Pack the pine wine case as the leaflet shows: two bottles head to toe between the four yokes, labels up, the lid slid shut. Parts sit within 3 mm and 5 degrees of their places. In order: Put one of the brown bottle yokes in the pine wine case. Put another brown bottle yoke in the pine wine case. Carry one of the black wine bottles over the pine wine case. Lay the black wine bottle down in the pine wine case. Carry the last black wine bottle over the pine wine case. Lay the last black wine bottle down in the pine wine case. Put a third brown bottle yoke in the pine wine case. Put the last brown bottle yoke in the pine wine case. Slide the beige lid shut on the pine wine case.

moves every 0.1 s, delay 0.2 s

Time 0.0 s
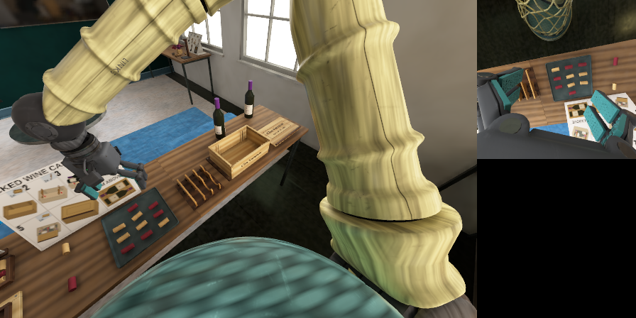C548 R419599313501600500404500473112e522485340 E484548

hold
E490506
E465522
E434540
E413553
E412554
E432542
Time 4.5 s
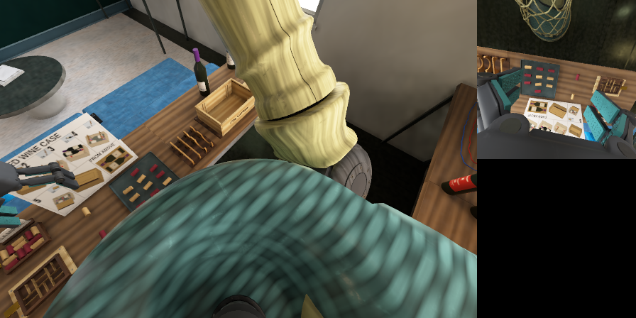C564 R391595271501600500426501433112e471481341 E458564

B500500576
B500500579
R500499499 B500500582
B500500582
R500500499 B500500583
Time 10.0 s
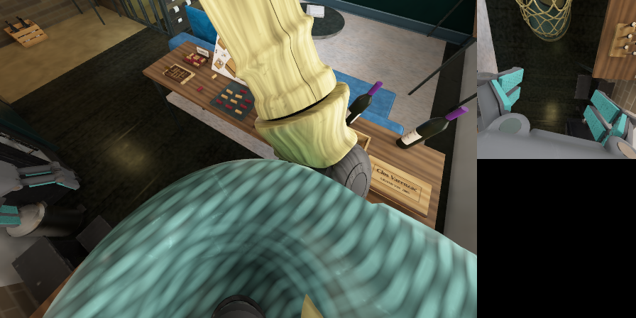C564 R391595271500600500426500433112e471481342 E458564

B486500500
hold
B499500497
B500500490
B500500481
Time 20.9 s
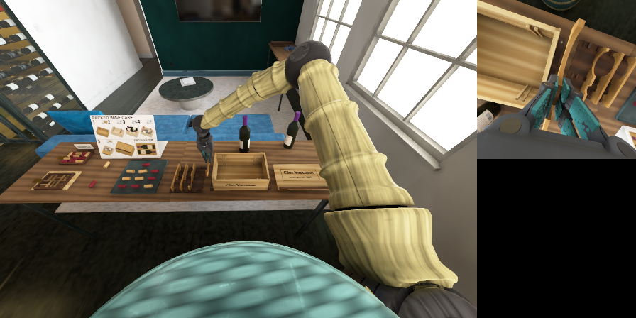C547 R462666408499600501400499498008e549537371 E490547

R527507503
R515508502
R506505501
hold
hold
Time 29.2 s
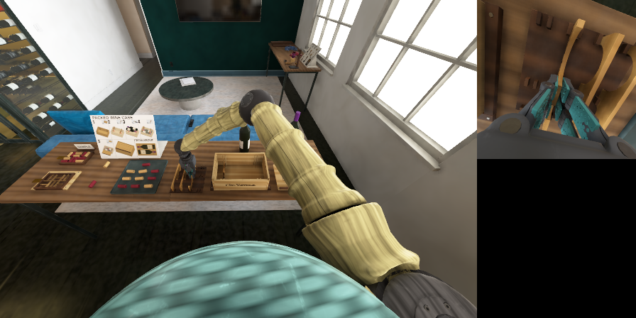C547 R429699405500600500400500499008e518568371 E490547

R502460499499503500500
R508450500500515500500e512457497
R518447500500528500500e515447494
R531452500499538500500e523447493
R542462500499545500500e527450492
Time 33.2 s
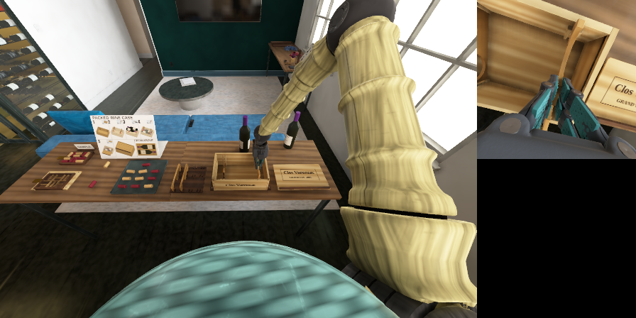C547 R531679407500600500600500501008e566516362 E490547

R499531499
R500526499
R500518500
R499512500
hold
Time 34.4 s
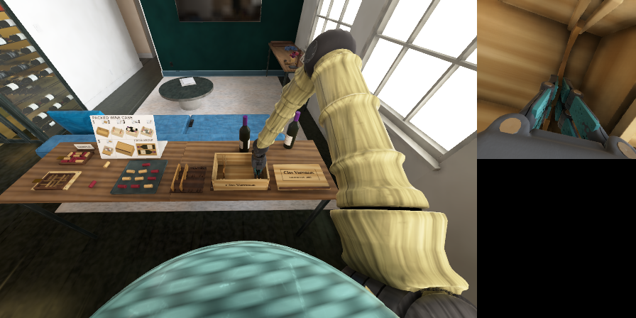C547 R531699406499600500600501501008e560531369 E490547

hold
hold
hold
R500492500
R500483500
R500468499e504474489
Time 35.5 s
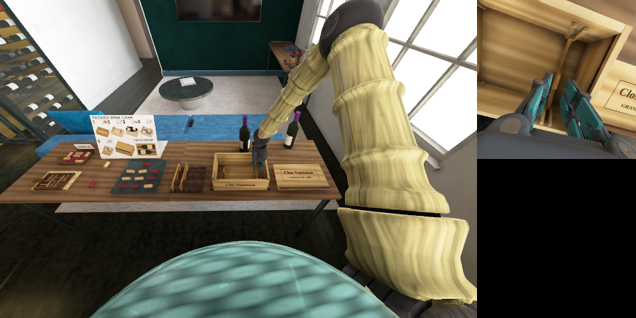C547 R530680407499600500600501504027e566516362 E490547

R487453542499457499500e536508498
R488456545500454500500e530513501
R488456547500453500500e522517504
R487457547500453500500e513519507
R486459547500453500500
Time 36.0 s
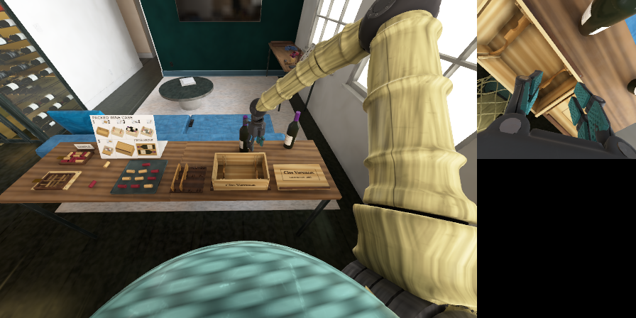C547 R525651426500600500576500565060e583513358 E490547

R486461548501454499500
R487466547501456499500
R486469548500457500500
R486481546500461500500
R486496543501467500500
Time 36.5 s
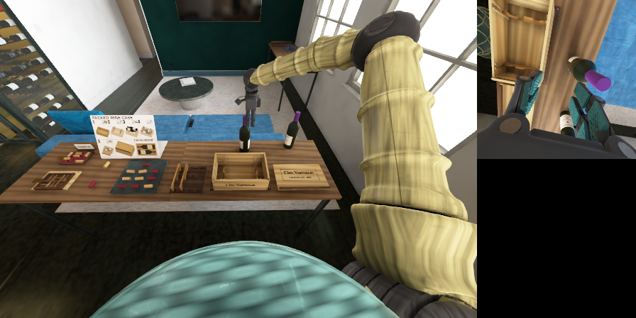C547 R517629451500600500498500600060e584524363 E490547

R490508530501476500500
R495514515501486500500
R499512504501493500500
hold
hold
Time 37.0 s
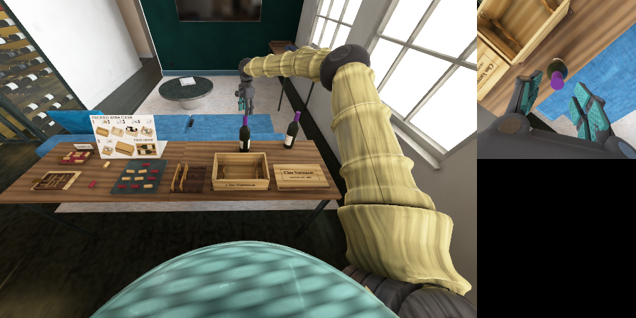C547 R512627470500600499447500585060e574539370 E490547

hold
hold
hold
hold
hold
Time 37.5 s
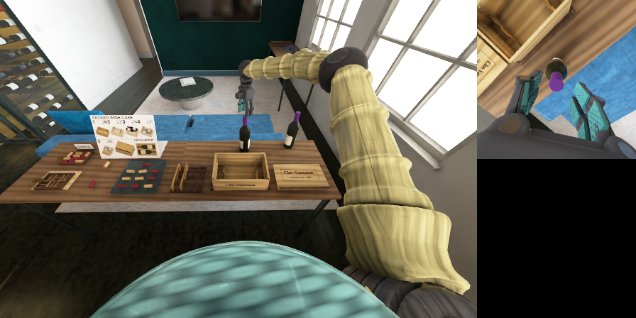C547 R512628470500600500445500584060e574540371 E490547

R500500499
hold
R499499500
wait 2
R499506499
R500514499500500499486
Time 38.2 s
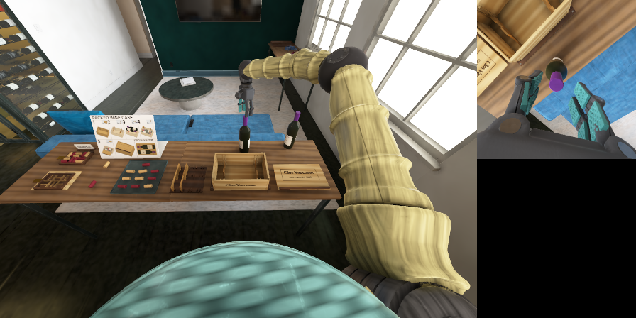C547 R512628470500600500445500584060e573540371 E490547

R500525500
R500530501500500500486
R500526500
R500516500
R499507499
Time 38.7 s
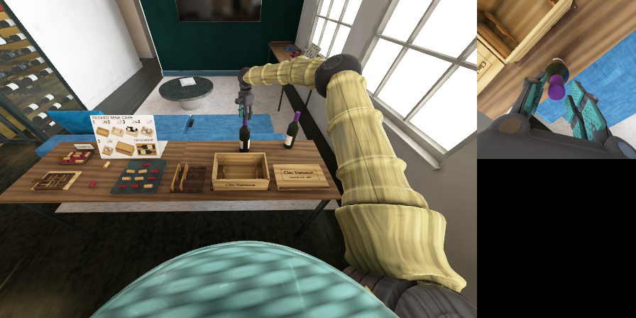C547 R512638470500600500445501584044e573545372 E490547

hold
hold
R500499500500500500460
R500500500500500500460
R500500499500500500460
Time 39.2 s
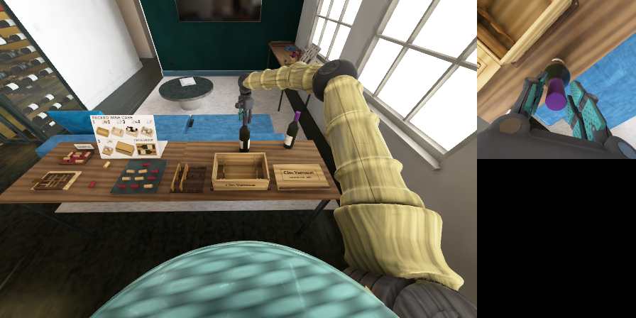C547 R512643470500600500445500584044e573548373 E490547

R499499499500500500472
hold
hold
hold
hold
R500493499
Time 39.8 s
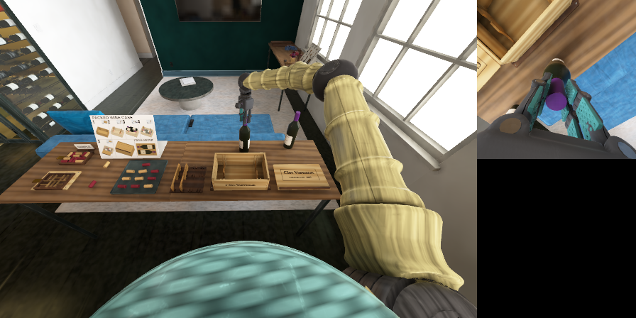C547 R512643470500600500445500584028e572548373 E490547

R500484499
R499466500
R498450498501501500500
R498438493501503500500
R498437487501506500500e508464488
R495448473501510501500e515459484
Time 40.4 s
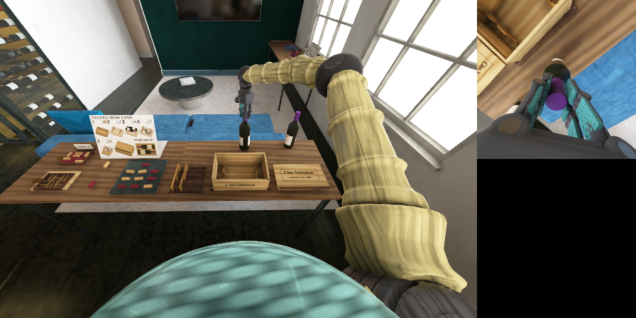C547 R511632469501600499446501584028e573542371 E490547

R493462458501514501500e522457480
R492473447499516500500e522460478
R491480443499517500500e519463478
R489487442499517500500e517466478
R490491442499517501500e514469479
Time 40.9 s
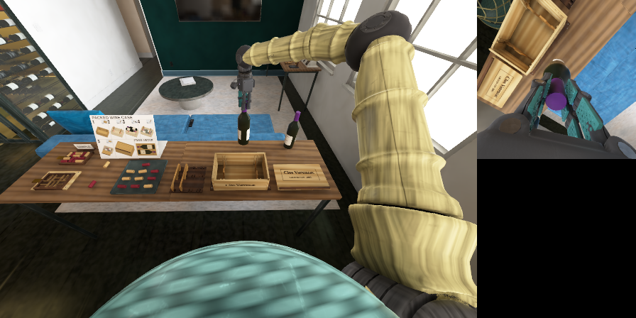C547 R509609453501600501465500594028e582521362 E490547

R492496446499515500500e510474481
R494499454499513500500e506480485
R496503469499509500500e503488491
R497504484500505500500e500495497
R498503494e499499500
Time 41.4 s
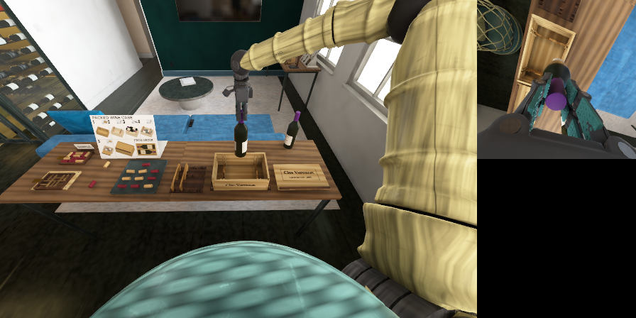C547 R505608424501600500494500600028e590505351 E490547

R498498498e498499500
Re499500500
hold
hold
hold
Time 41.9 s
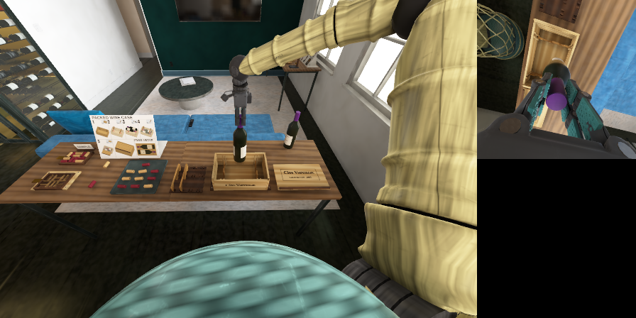C547 R504611419501600500498500600028e590504350 E490547

R500496499
hold
hold
hold
hold
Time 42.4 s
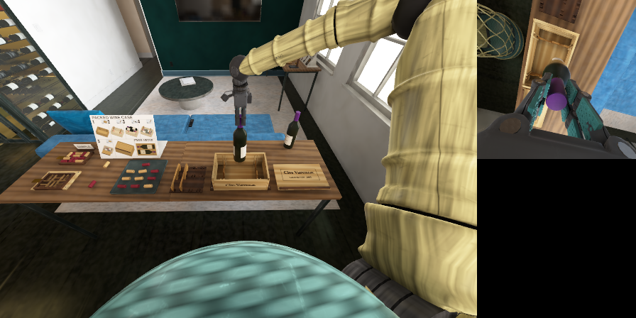C547 R504611419501600500498500600028e590504350 E490547

hold
R500495498
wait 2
R500495499
hold
R500496499
R500502498500499500500
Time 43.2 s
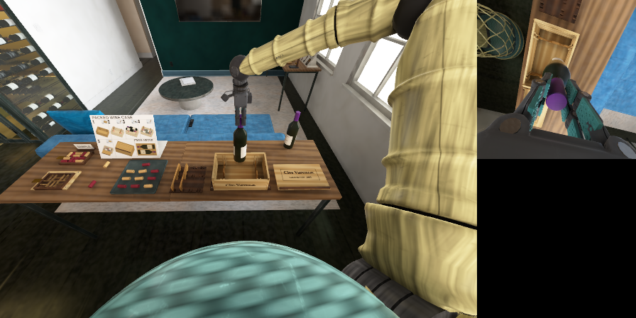C547 R504611419501600500498500600028e590504350 E490547

R501510498500498499500
R501523498
R500534499e492513511
R499539499e491515513
R499538498500500500500e492516513
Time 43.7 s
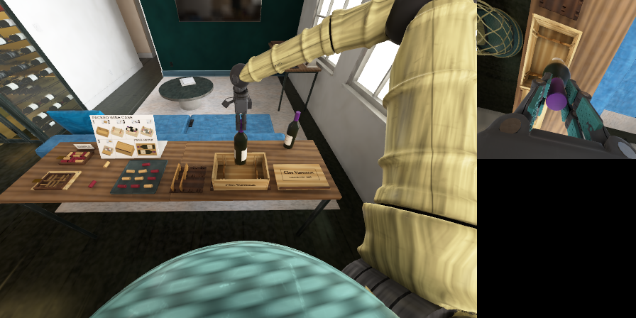C547 R505620419501600501497499600028e589507352 E490547

R500528498e494514510
R500518498e495510507
R500511499e496506504
R500507498
R499501499
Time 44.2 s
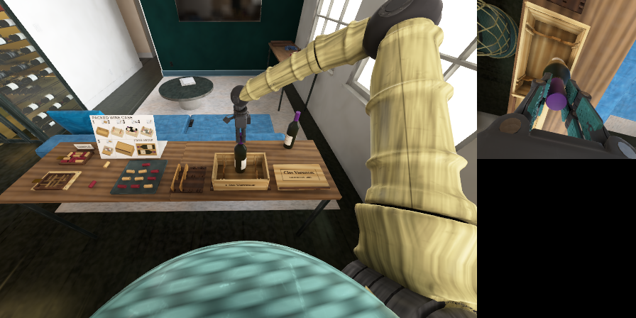C547 R504639419501600501497499600028e585515358 E490547

hold
hold
R500500499500500500528
hold
hold
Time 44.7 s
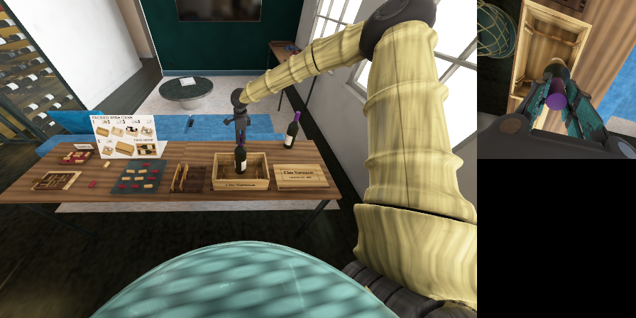C547 R504640419501600501497499600028e584516359 E490547

hold
R500501499500500501500
R500501499500500504500
R501501499500500508500
R503503499499500516500
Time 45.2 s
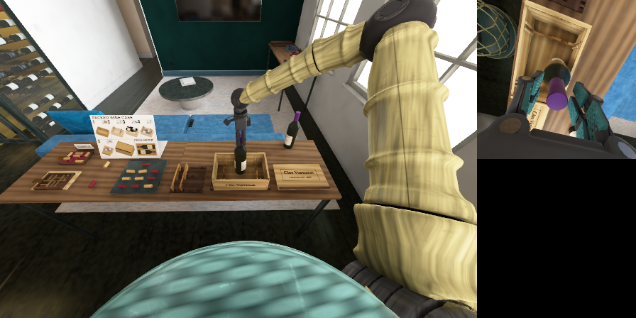C547 R504641419500600501497499600056e585516359 E490547

R503504499499500524500e560532494
R504504500499500529500e566540490
R503504500499501531500e568551487
R502503499499501529500
R503503499499500528500
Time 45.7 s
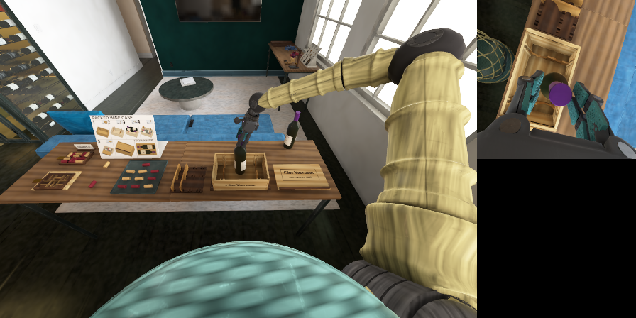C547 R505642419462593499497500600056e608529356 E490547

R504503500499500527500
R505502500500501524500
R504501500500501522500
R502502499499501521500
R501502499500500518500
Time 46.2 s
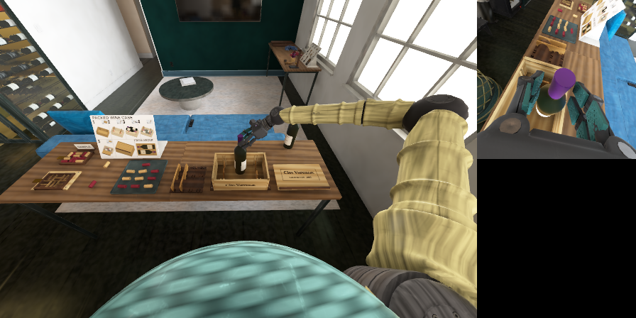C547 R507644419424565498498500600056e636562348 E490547

R501501500500500516500
R501501500500500515500
R500501499500500514500
R500501498500500514500
R499501499499500514500e504542488
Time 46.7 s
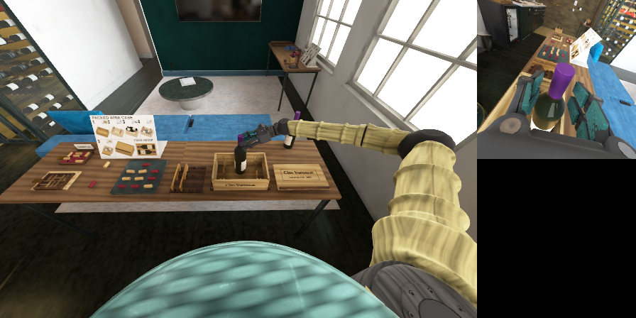C547 R509644419408539498498500600056e645585341 E490547

R500501500499500513500e503547486
R501501499500500512500e501546486
R500501499500500511500e499546485
R500501499500500511500e496544486
R500501499500500511500e495541486
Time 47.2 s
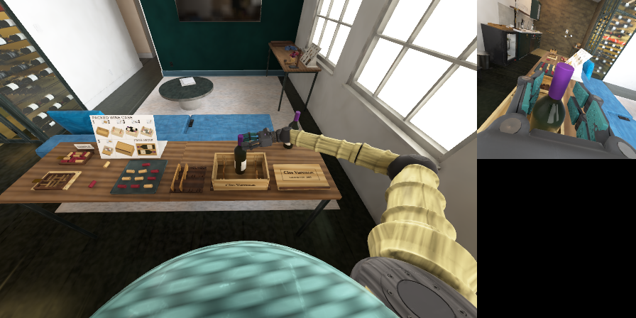C547 R509645419401517498498500600056e647606335 E490547

R500501500500501510500e494538487
R500501500500500508500
R499500499500500504500
hold
hold
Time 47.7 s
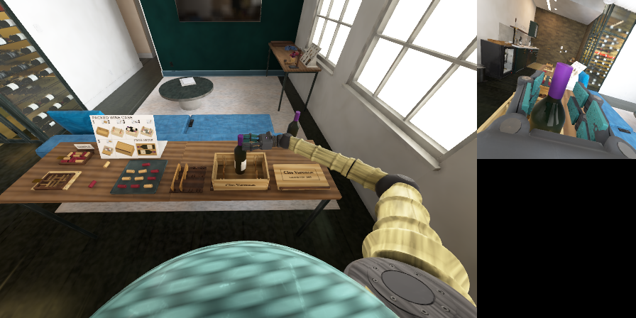C547 R510645419400501498498500600056e644625329 E490547

hold
hold
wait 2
R497499500500500500490e497505500
R495499501500500501484e495509499
R494499501e494510500
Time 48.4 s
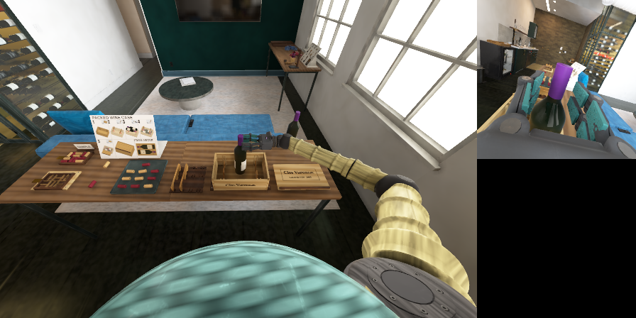C547 R510645419400500498498500600056e644625329 E490547

R494499500e494510500
R496499500
hold
hold
R499500500500499500460
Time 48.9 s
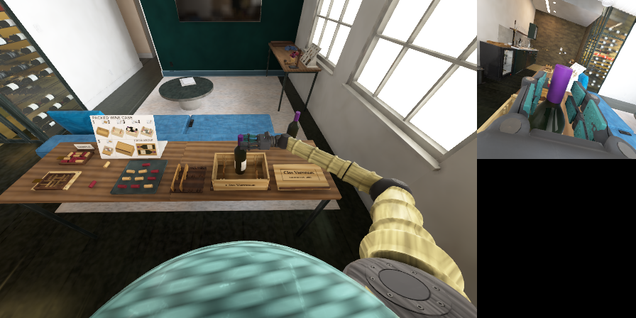C547 R508645420400500498498500600041e642630328 E490547

hold
R499499500500500500500
hold
hold
hold
R500493499e501502498
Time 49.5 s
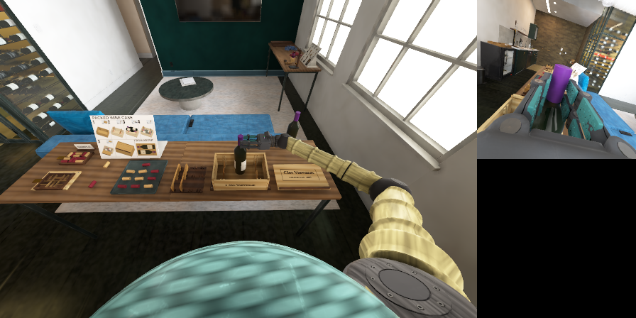C547 R508645420400500498498500600029e642630329 E490547

R501485500500500499500e502501497
R506471500500500497500e509487499
R513462500501500495500e515474500
R522467500501501492500
R528480499501500490500
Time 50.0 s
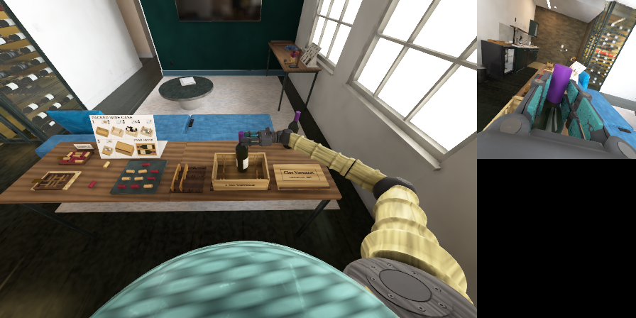C547 R510638420400505498498501600029e644627328 E490547

R525492500501500491500
R517497500501500494500
R507498499
hold
hold
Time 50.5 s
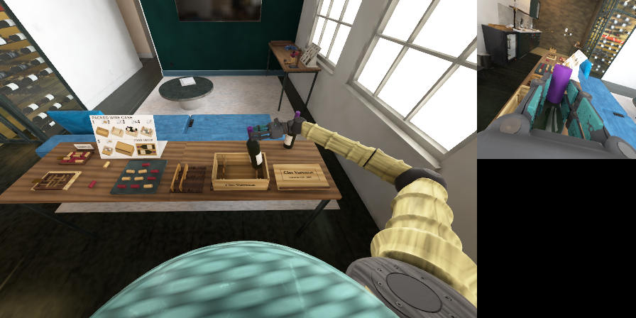C547 R522632420402521499499501600029e652612326 E490547

R500497499
R501497499
hold
R498497499
hold
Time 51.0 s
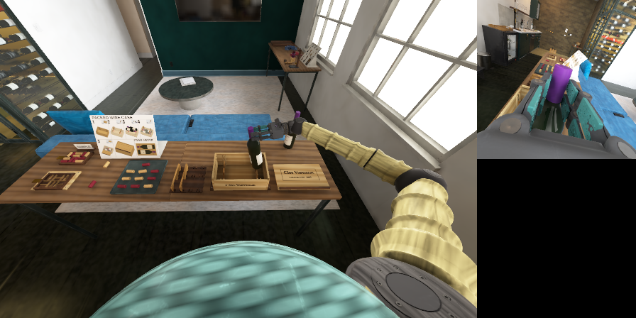C547 R522632420402520498499501600029e653613326 E490547

hold
R500497498
hold
hold
R501502499501500499500
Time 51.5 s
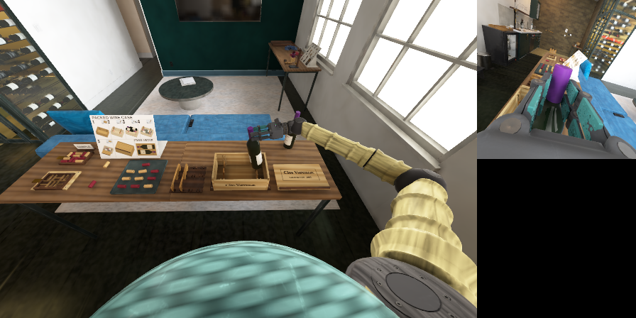C547 R522632420402520498499501600029e653613326 E490547

R502507498501500498500
R501510498500500498500
R496510498500500496500
R485508499500500492500
R476505499500500488500
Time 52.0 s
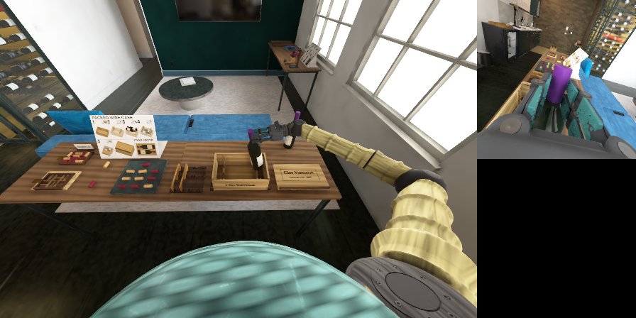C547 R522637420403522499499500600029e653613325 E490547

R472507498501500485500
R471510499500500485500
R470514499500500483500
R468519498500499481500
R468523498500499480500
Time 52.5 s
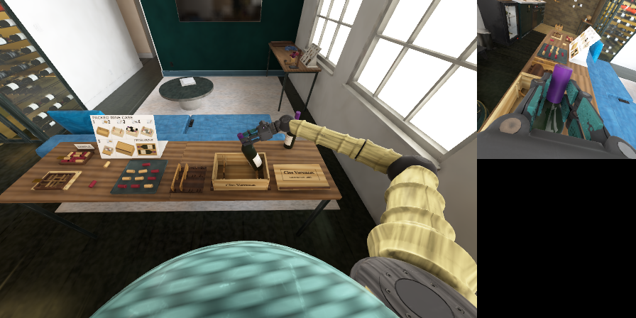C547 R509641420411546499499500600030e647606335 E490547

R470527499500500480500
R475531499500500480500
R479534499499500480500
R482537500499500480500
R482537499500500482500e460495524
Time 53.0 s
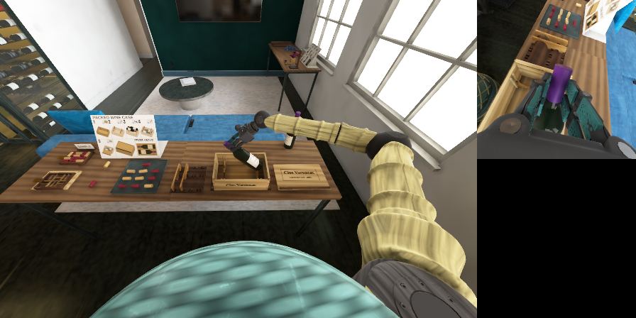C547 R491653420435576499498500600030e631594353 E490547

R483535498501500482500e461497521
R486533498501500483500
R489531499500500485500
R492529499500500486500
R495527499500500487500
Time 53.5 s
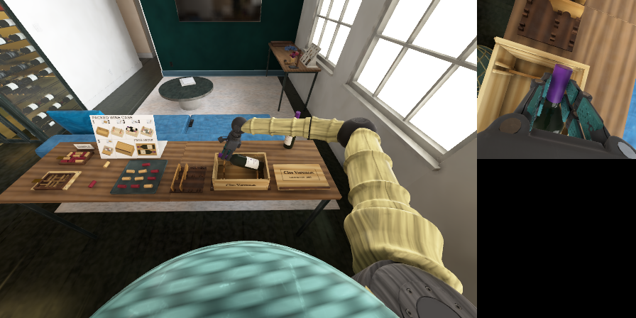C547 R482674419467594499498500600030e608590366 E490547

R496526498500500488500
R498524498500500489500
R499521498500500490500
R499517499500500492500
R500513499500500494500
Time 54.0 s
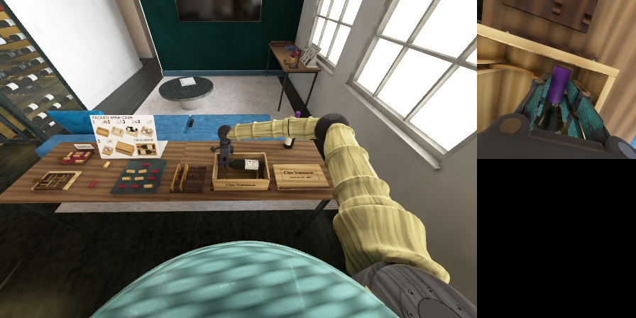C547 R479689419493600499498501600029e589590372 E490547

R501507499
hold
R501503499
hold
hold
